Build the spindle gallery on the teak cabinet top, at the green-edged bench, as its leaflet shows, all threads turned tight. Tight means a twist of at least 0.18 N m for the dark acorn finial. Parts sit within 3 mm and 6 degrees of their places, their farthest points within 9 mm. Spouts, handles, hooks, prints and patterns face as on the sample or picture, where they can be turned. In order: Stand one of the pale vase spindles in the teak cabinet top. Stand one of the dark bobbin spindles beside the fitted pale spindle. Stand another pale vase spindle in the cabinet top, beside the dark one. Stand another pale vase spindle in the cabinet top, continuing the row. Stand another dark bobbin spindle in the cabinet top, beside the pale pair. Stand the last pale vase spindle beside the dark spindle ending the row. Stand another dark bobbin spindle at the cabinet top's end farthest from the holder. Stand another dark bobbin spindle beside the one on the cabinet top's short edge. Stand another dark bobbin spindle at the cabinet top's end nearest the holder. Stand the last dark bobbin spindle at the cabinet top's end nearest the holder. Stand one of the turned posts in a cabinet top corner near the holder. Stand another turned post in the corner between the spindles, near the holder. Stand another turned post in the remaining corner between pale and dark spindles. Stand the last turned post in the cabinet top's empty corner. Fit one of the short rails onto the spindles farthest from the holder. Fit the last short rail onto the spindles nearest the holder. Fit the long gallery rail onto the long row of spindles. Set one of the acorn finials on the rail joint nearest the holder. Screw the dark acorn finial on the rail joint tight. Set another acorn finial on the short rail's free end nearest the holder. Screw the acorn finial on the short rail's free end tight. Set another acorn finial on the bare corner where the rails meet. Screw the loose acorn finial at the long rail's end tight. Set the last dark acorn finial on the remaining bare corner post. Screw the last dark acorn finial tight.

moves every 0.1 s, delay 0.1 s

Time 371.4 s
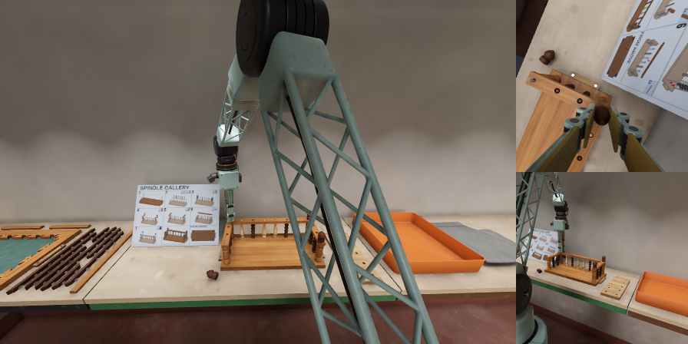C520 R466619425500600500476500597027e509472334 E479520

R499500500500541500500
R499500500500541500500
R499500501500541500500
R499500501500542500500
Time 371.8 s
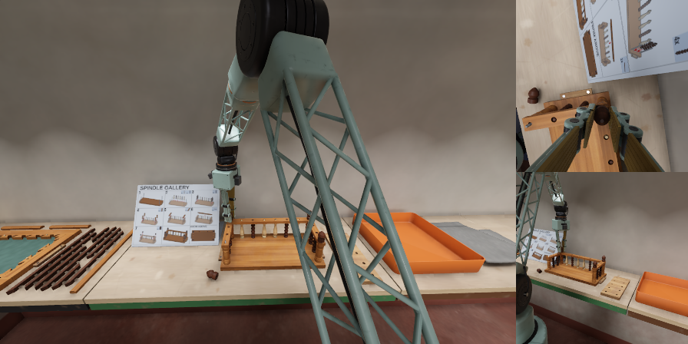C520 R467619425500600500535500594027e509472334 E479520

R499500501500542500500
R499500501500541500500
R499500501500541500500
R499500501500541500500
